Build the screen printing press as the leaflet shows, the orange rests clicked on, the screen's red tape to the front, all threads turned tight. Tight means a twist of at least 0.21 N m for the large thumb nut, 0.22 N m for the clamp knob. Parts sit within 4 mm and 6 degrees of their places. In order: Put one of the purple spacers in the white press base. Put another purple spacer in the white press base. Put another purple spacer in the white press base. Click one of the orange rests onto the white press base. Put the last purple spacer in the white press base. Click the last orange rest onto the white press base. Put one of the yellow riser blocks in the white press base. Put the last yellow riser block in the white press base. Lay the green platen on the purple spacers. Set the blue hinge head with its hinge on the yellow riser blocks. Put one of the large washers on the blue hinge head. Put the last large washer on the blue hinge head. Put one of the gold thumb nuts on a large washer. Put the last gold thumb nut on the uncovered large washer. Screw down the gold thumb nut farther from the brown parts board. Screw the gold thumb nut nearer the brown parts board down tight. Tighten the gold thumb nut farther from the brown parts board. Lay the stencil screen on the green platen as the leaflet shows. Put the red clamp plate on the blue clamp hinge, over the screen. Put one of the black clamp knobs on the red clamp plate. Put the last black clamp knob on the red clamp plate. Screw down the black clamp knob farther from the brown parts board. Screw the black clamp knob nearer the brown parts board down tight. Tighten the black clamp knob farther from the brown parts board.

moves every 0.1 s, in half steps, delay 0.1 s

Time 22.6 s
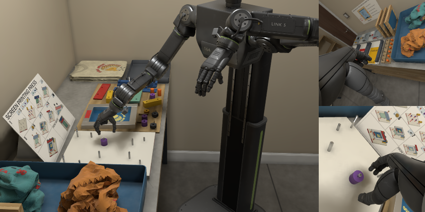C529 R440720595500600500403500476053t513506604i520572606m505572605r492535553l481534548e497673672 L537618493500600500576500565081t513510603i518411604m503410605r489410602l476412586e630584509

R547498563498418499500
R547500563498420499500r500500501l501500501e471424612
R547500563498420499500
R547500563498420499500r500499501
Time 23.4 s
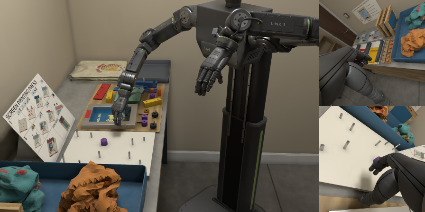C529 R456720615500600500460500408054t513506604i520573606m505572605r492534556l482533550e488648701 L537618493500600500576500565081t513510603i518411604m503410605r489410602l476412586e630584509

R542498567500422500500
R545498564500422500500
R544498561498420499500
R547498561498418499500
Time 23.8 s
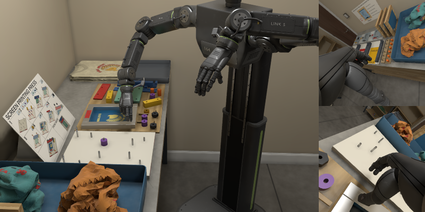C529 R465720627500600501512501401054t513506604i520573606m505572605r492533556l482533550e484635706 L537618493500600500576500565081t513510603i518411604m503410605r489410602l476412586e630584509

R547498561497418498500
R546498562498420499500
R544500561498422499500
R541506555500426500500
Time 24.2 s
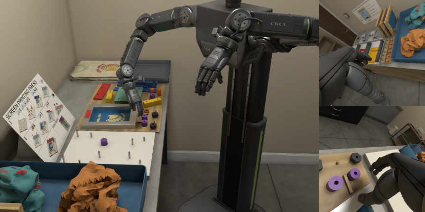C529 R472720636500600500552500415054t513506604i520573606m505572605r492533556l482533550e484633708 L537618493500600500576500565081t513510603i518411604m503410605r489410602l476412586e630584509

R537514547500436500500
R525530532501456498500
R515542521501476498500
R508534510
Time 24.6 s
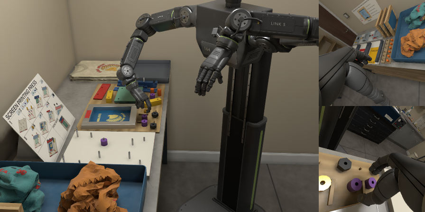C529 R478722644500600499581500441054t513506604i520573606m505572605r492533556l482533550e485634708 L537618493500600500576500565081t513510603i518411604m503410605r489410602l476412586e630584509

R504518505
hold
hold
hold
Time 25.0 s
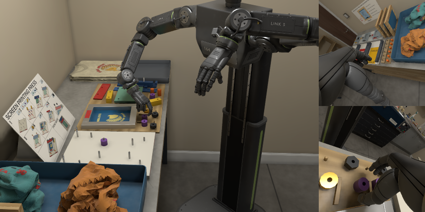C529 R479727646501600500583499444054t513506604i520573606m505572605r492533556l482533550e485637706 L537618493500600500576500565081t513510603i518411604m503410605r489410602l476412586e630584509

R503516499t499506500i500496500m500495500
R501532498501502503500
R503538499t500506500i500496500m500495500
R502532501t500505500i500495500m500495500
R502520501t500504500i500495500m500495500
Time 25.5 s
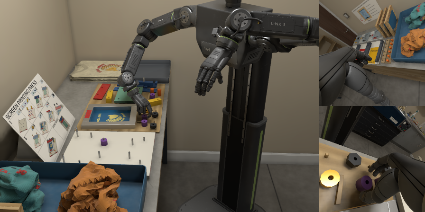C529 R479731645500600500583500444044t512511604i520569606m505567605r492533556l482533550e486640705 L537618493500600500576500565081t513510603i518411604m503410605r489410602l476412586e630584509

Rt500504500i500495500m500495500
Rt500504500i500495500m500495500
Ri500494500m500495500
Rt500503500i500494500m500495500
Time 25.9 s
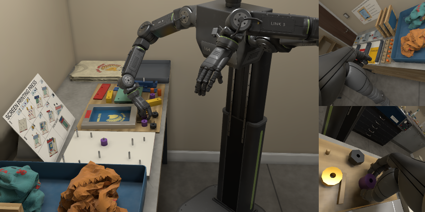C529 R479734645500600500582500443033t513516604i520562606m505561605r492533556l482533550e487642704 L537618493500600500576500565081t513510603i518411604m503410605r489410602l476412586e630584509

Rt500503500i500494500m500495500
Rt500503500i500494500m501495500
Rt500499500i500498500m501495500
Rt500505499i500497499m500498499
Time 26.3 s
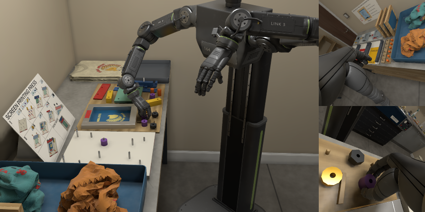C529 R479734645499600500582500443025t513518604i520556606m505555606r492533556l482533550e486642704 L537618493500600500576500565081t513510603i518411604m503410605r489410602l476412586e630584509

Rt501514497i499494498m499496498r500500498l500500498
Rt502522494i499491497m499493496l501500498
Rt502521494i499491497m500492496r500500497l501500498
Rt502521494i499489497m500490496l501500498
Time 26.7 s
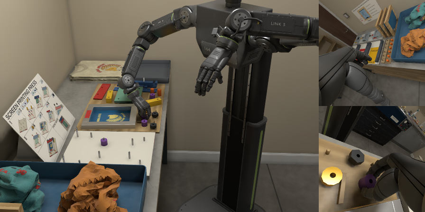C529 R478734645499600500582500443022t513520604i520555605m505555605r492533554l482533549e487642704 L537618493500600500576500565081t513510603i518411604m503410605r489410602l476412586e630584509

Rr500500498
R502482501t501514497i499492498m500493498r500500498l500500498
R501454498r500500498l500500498
R497426479r500500498
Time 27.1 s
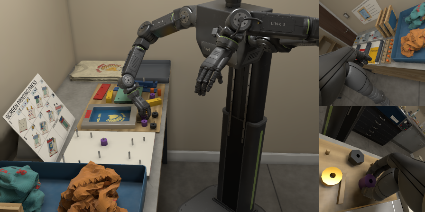C529 R479733645499600500582500443022t513520604i521554605m505555605r492533552l483533547e486642705 L537618493500600500576500565081t513510603i518411604m503410605r489410602l476412586e630584509

R491412447t502515496i498493498r500500498l500501498
R485424412t502517496i498492498m499492497r500501498
R480452383t502519495i498491497m499491496
R477478365t502517496m499492497r500501499l500501499
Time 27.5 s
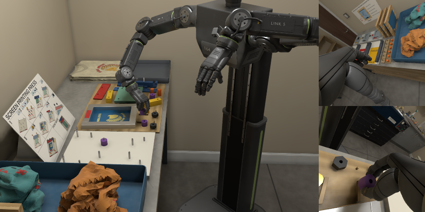C529 R476719635499600500582501443022t513520604i520555606m505555605r492534549l482534544e483640702 L537618494500600500576500565081t513510603i518411604m503410605r489410602l476412586e630584509

R475492356t502515496i499492497m500493497r500501499
R475496356t502517496i499491498m500492497l500501499
R477498357498498499500t502519494i499491497m500491496e470542372
R479498366t502521494i498489497m500490496r499501499e472524373
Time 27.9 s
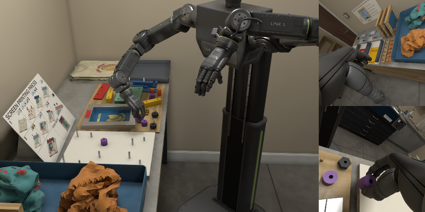C529 R472718614500600500582500443022t513520604i520554605m505554605r492535548l482535543e480650688 L537618493500600500576500565081t513510603i518411604m503410605r489410602l476412586e630584509

R479496377e473508379
R483500399e480502397
R489508424r500501500e490502418
R492512452
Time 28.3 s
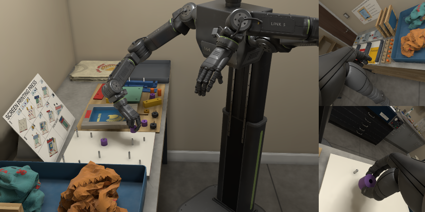C529 R468718592501600500583499444022t513520604i520554606m506554605r491535547l482535543e476653667 L537618493500600500576500565081t513510603i518411604m503410605r489410602l476412586e630584509

hold
Rt502518495i499491497m499492497
Rt502515496i499493497m499493497
hold
